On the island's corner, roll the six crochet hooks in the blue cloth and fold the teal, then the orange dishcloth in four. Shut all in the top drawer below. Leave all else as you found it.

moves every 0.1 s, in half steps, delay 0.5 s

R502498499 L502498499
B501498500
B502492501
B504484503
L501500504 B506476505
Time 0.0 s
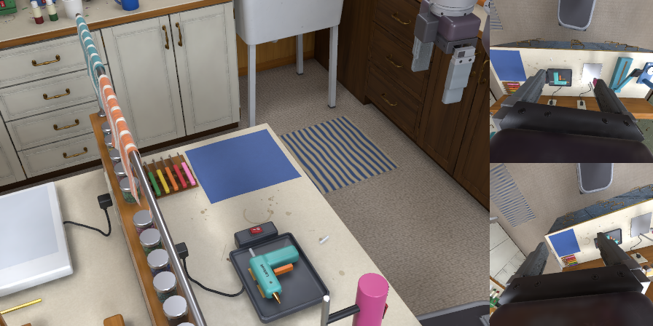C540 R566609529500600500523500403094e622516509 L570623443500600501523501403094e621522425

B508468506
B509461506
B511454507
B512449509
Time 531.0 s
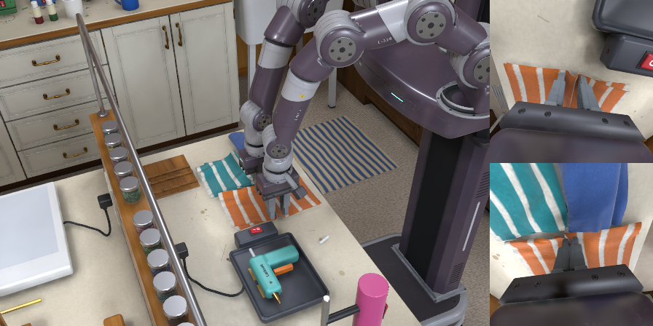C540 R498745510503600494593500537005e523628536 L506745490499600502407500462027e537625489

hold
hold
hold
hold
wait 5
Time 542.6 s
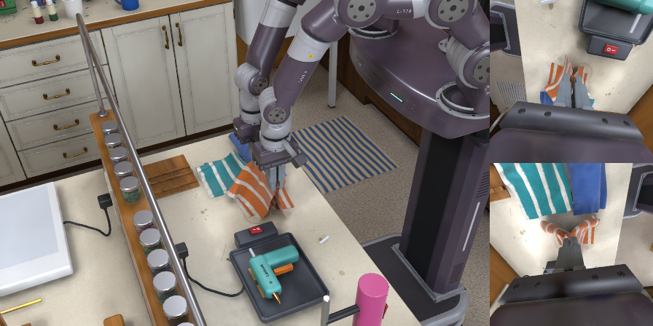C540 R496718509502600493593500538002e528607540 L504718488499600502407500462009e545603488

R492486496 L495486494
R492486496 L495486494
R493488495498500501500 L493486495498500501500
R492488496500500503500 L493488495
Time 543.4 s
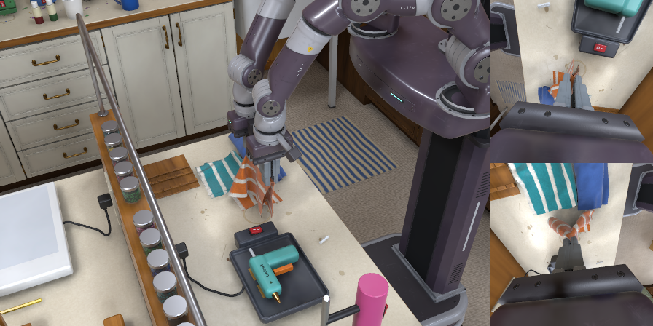C540 R492712506503600493593500538002e528604541 L501712486499600502407500462009e545600486

R488492494499500506500 L489492493498498504500
R491492495 L491492492
R496494498 L496494495498500501500
hold
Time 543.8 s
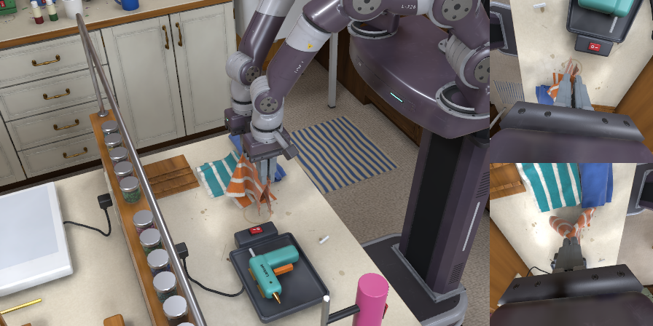C540 R490710505500600492593503538002e528603541 L499710484497600501407497462009e546600486

hold
hold
hold
hold
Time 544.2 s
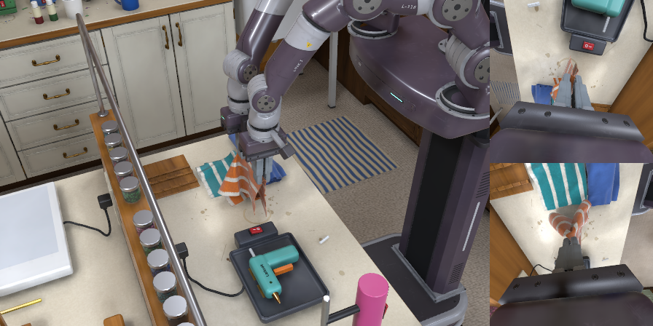C540 R488708503498600491592505538002e528603540 L496708483494600501408495462009e546599485

hold
hold
hold
hold
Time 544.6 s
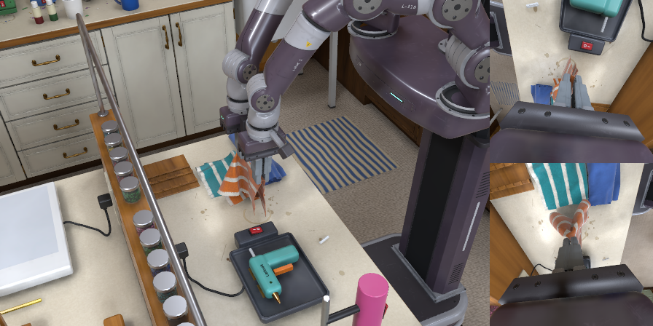C540 R487708503498600491592505538002e528603540 L496708483494600500408495462009e546599485

hold
hold
hold
hold
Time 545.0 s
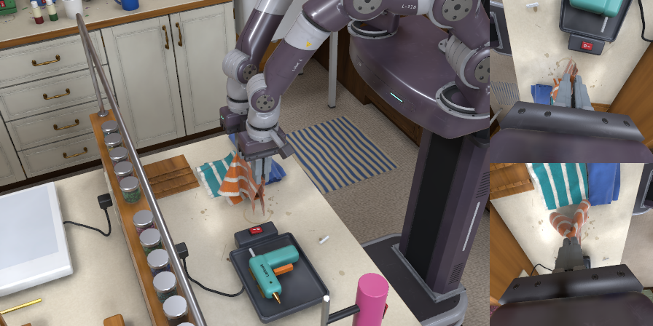C540 R487708503498600491592505538002e528603540 L496708483494600500408495462009e546599485

R503492497503498503500 L506494498504496502500
R505484493505494503500 L509490495507492505500
R507480492508492504500 L513488494508492504500
R507480492508492504500 L513488494508492504500
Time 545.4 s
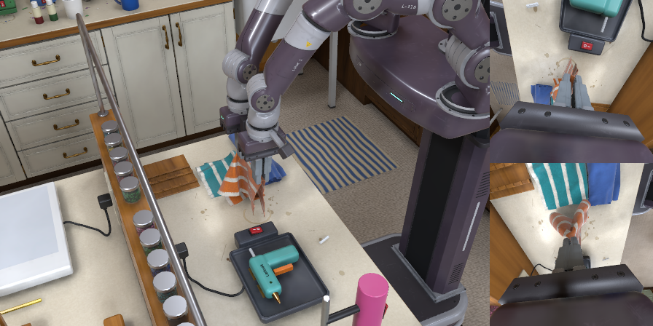C540 R487708503498600491592505538002e528603540 L496708483494600500408495462009e546599485

R507482492508492504500 L512488496508492504500
R505484493508492504500 L512490496508492504500
R505486493508490504500 L512490496510492502500
R505486491507492502500 L512492496510492502500
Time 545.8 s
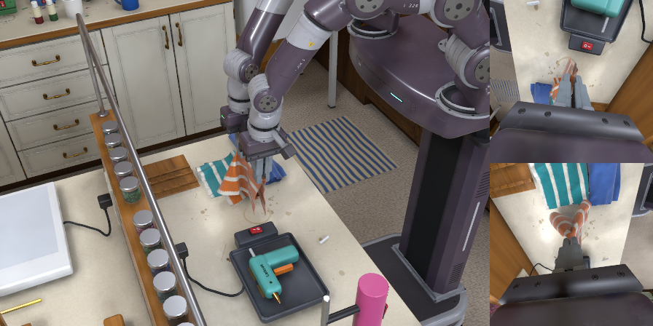C540 R488706502497600494591506541002e529602539 L497707482492600503409494459009e548597484

R507486492507492502500 L512492496507492502500
R507488492508492504500 L512494496507490502500
R507488492508492504500 L513494497508490504500
R507490492508492504500 L513496497508492504500
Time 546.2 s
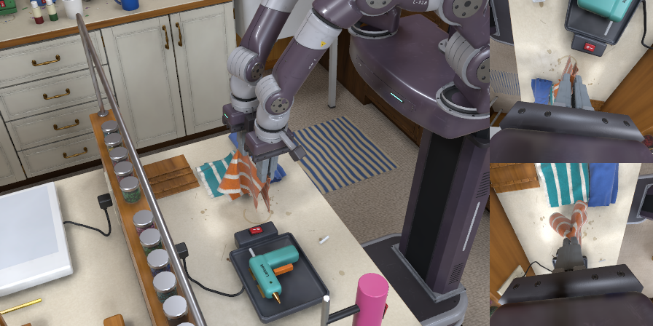C540 R489703501494600499588505547002e531601537 L499705481489599509412494453009e550595481

R507492492508490504500 L512498498508492504500
R507492492508490507500 L512500498509490505500
R507492492508490507500 L512498498508490507500
R507492492508490507500 L512498498508490507500
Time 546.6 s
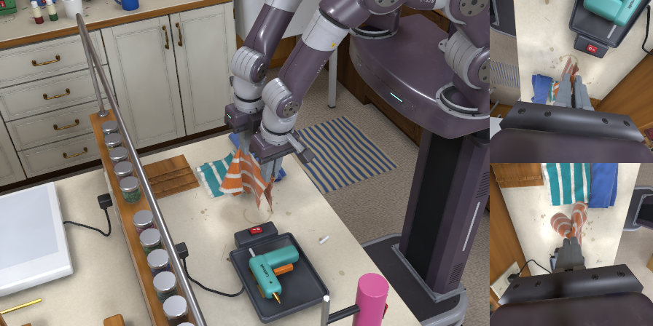C540 R490700498492600505585504552002e533601535 L501704480486598514416496447009e553593479

R507492492508490507500 L512500498508490507500
R507492492508490507500 L512502498508490507500
R507494492509490505500 L510500497508490507500
R507494492509488505500 L510500497508490507500
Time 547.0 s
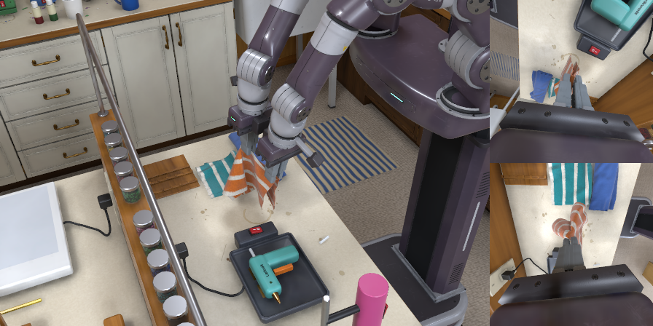C540 R491699496488599510581504558002e535601532 L503704479481596520420496441009e556593477

R507494492509488508500e507498484 L512502498509490505500
R508494491509490508500e506494482 L513502500509490505500
R507494492508490507500 L510502500508490507500
R508496494508490507500 L510504500508490507500
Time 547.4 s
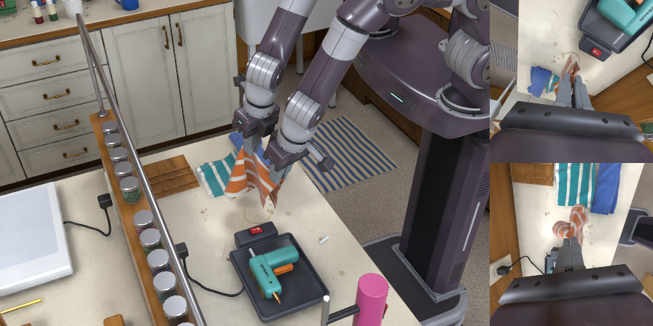C540 R492698494483597515577504564002e537601530 L505704479475594524424496435009e559594475

R508494494508490507500 L511504501508490507500
R509494492508490507500 L511502501508490507500
R508496491508490507500e509504485 L513502500508490507500
R507498492508490507500e506504482 L511502501508492507500
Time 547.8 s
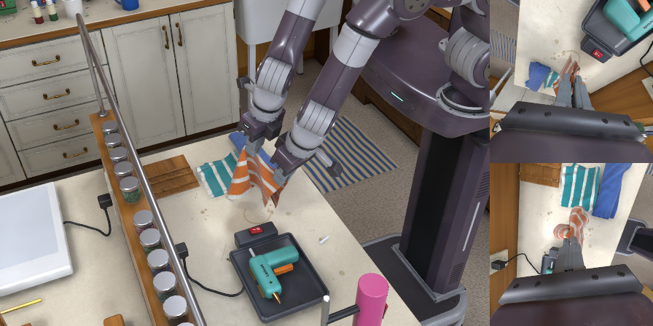C540 R493697492476595520571503570002e539601526 L507705478469591528430497429009e562595474

R507498492508490507500 L510504500508490507500
R508498494506490508500 L510504500506490508500
R509498492505488509500 L510504502505490509500
R509498492505488509500 L510504502505490509500
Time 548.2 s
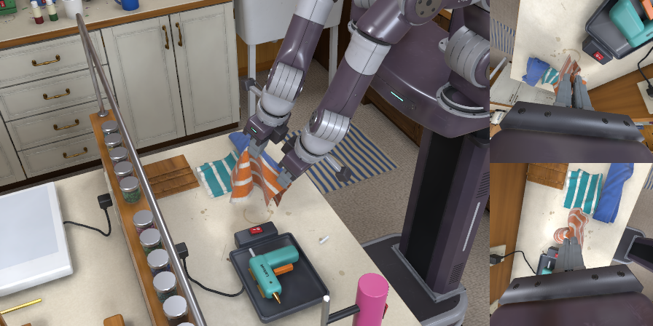C540 R495696490470593523565502576002e541602523 L509706477462587531435499424009e567597473

R509498492506490511500 L510506502505490509500
R509498492506490511500 L510506500505490509500e512514498
R508500494505490509500 L510506500508490509500e506510495
R509502492505490509500 L508508501508490509500e505510493
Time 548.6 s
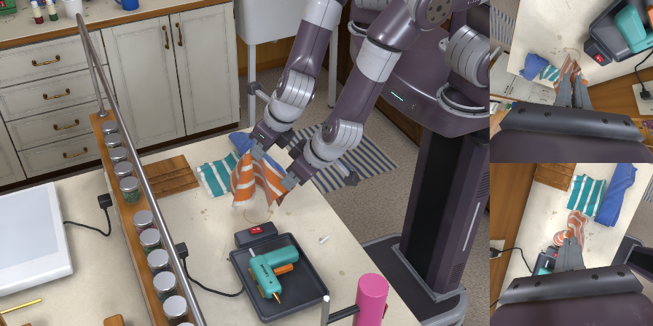C540 R496696488464590526559501580002e544602521 L511707477455583532441499419009e571600473

R511502494505490509500e509506495 L510510502505488509500e509514498
R511502494505488509500e513502487 L510508502505488509500
R511502494505490509500 L510508502505490509500
R512502493505490509500 L508508501505490509500
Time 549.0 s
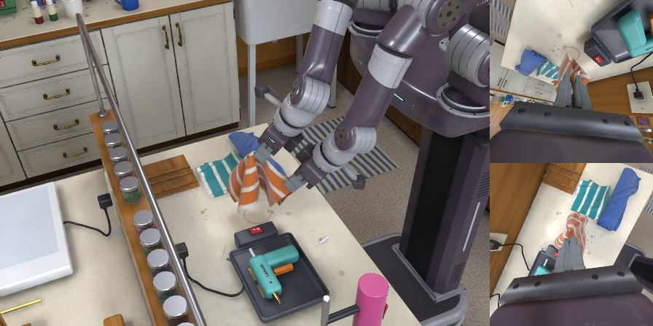C540 R498696486456586526554501584002e546603519 L513708477448579532446499416009e574602473

R512504493505488509500 L508510501505490509500
R511504494505490509500e513504487 L508510501505490509500
R506502498504494505500e507502489
hold
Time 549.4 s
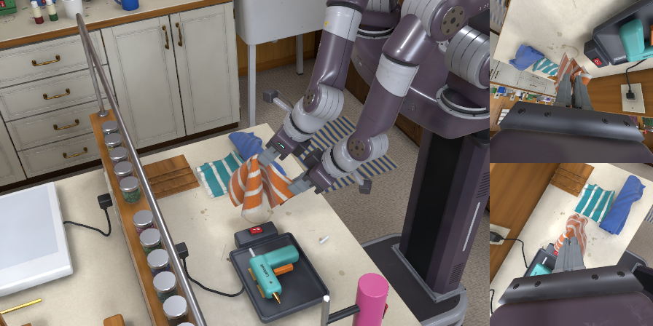C540 R500697484448581526546501589002e550605517 L515711477439573531454499411009e576606472

hold
hold
hold
hold
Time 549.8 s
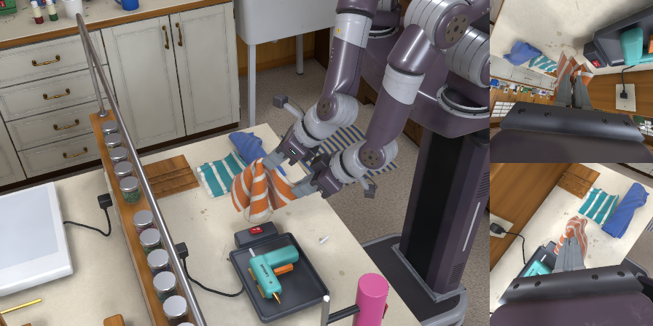C540 R502698482441577525539501592002e552606515 L516713476433568528461500408009e576609471

hold
hold
hold
R499498506 L501498504
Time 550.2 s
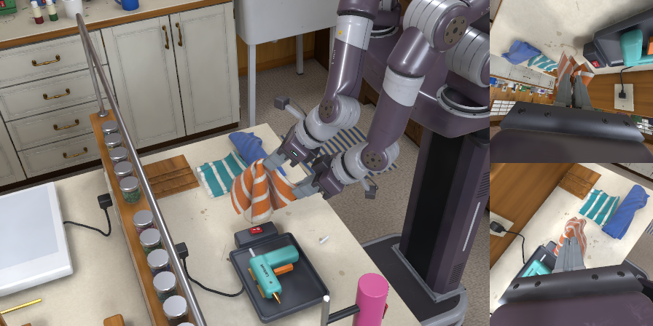C540 R502698482441577525539500592002e553606515 L516713476433568528461500408009e576609471

hold
hold
hold
hold
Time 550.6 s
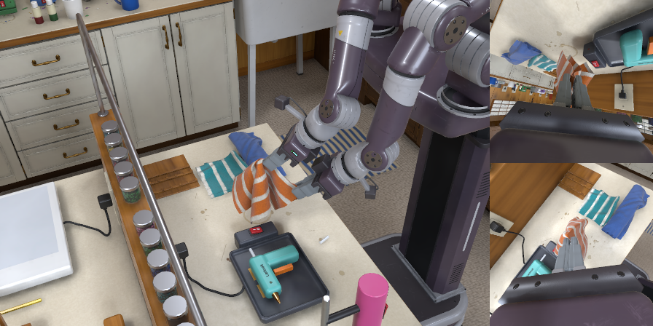C540 R502698482441577525539500592002e553606515 L516713476433568528461500408009e576609471

hold
hold
hold
hold
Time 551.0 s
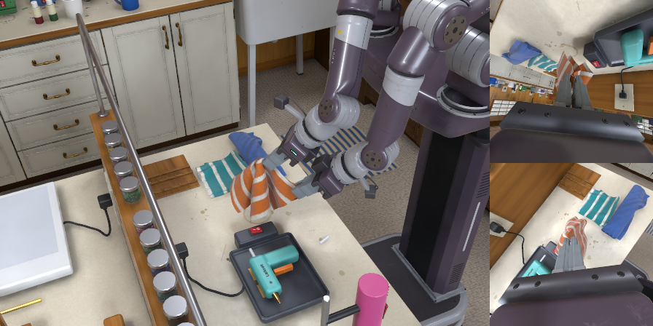C540 R502698483441577525539500592002e552606515 L516713476433568528461500408009e576609471

hold
hold
hold
hold
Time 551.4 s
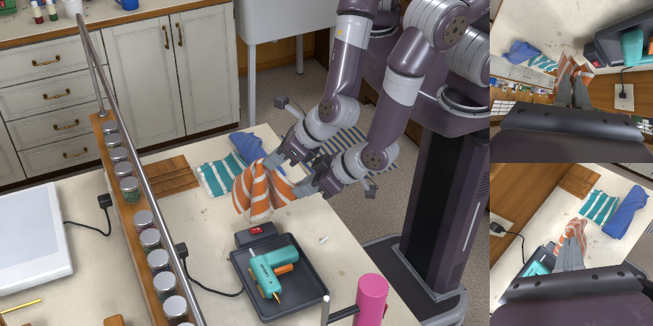C540 R502698482441577525539500592002e552606515 L516713476433568528461500408009e576609471

hold
hold
hold
hold
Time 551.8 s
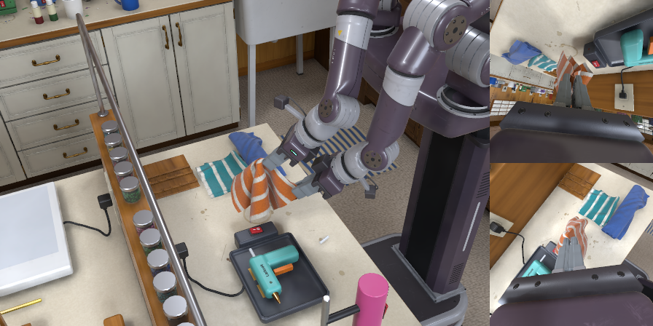C540 R502698482441577525539500592002e552606515 L516713476433568528461500408009e576609471

hold
hold
hold
hold
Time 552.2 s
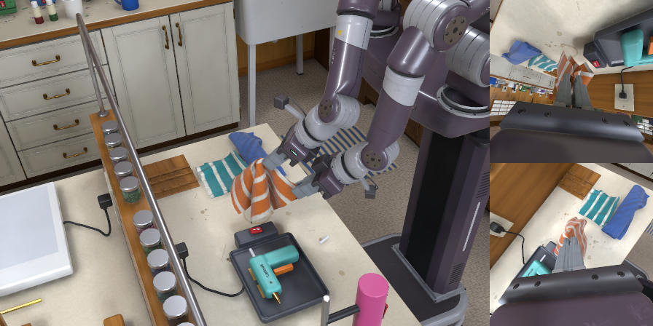C540 R502698482441577525539500592002e552606515 L516713476433568528461500408009e576609471

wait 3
R495492507493508495500e500502500 L497488500495508494500e485478494
R490486510487518487500 L492476496489516486500
R487484513485522484500 L489470496486522483500
R489484512485522484500 L489472496485522484500
R490484510486522483500 L489472493485522484500
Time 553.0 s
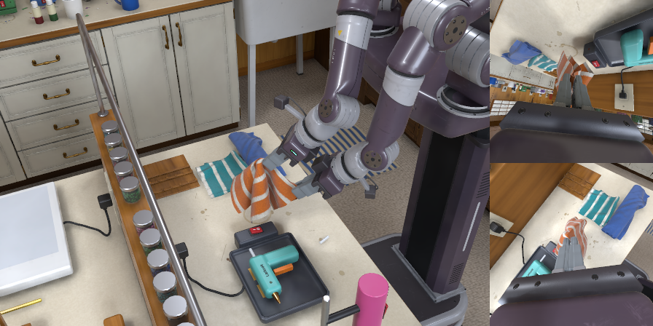C540 R502698482441577525539500592002e552606515 L516713476433568528461500408009e576609471

R492486512486522483500 L491472495486522483500
R493486511486522486500 L491472495486520483500
R494486512486522486500 L489474493485520484500
R494486512485522484500 L489474493486522486500
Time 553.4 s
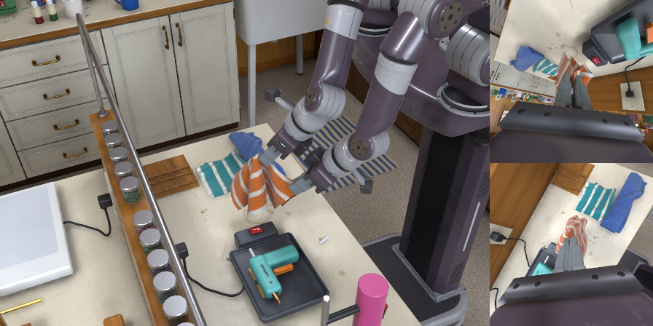C540 R499695484453585524552505585002e548602518 L514708475445578530448496415009e572600471

R494488512485520484500 L489476496486522486500
R496488511483520488500 L488474494484520490500
R497488512480520491500 L488474494482520494500
R497488512478520492500 L486474496483522498500
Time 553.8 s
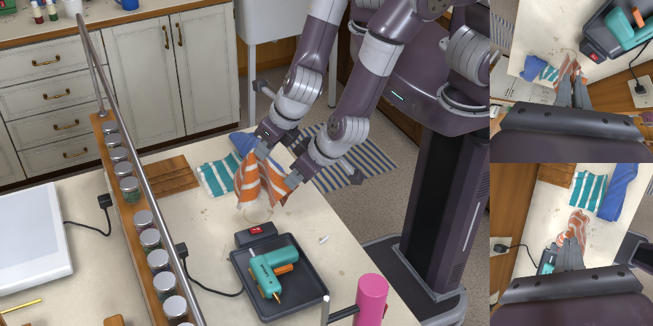C540 R498693486467592522566506575002e543599522 L512702473460587529435495424009e566592470

R497488512478520492500 L486474498483522498500
R496490511479520493500 L484476500485520497500
R494490512479520493500 L484474500485520497500
R496490511478520495500 L483476501483520498500
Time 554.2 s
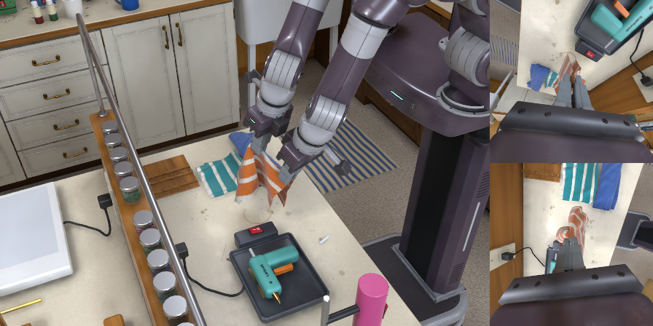C540 R496691488479597513577508563002e540595527 L509697472471593524424493436009e562586471

R496490511478520495500 L483476501483520498500
R496490511478520492500 L483478501482520497500
R498488510478520492500e490480523 L483478501482520497500e495500509
R498490507479520493500 L481480502483522498500
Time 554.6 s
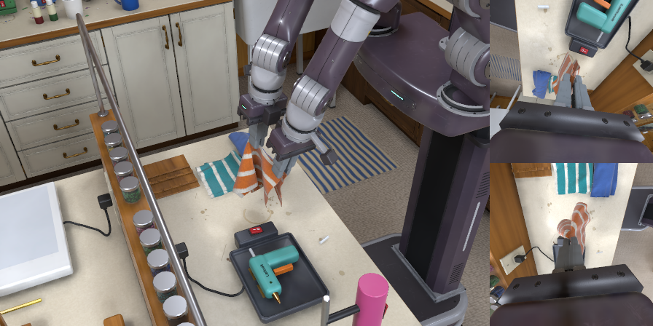C540 R495689490485599502585512551002e539591532 L506693471476595518415488448009e560583473

R499490506479520493500 L481482502484522500500
R499492506483522495500 L481484502487524500500
R498492507490526498500 L481484505491526502500
R499492508493528498500 L481484505493528503500
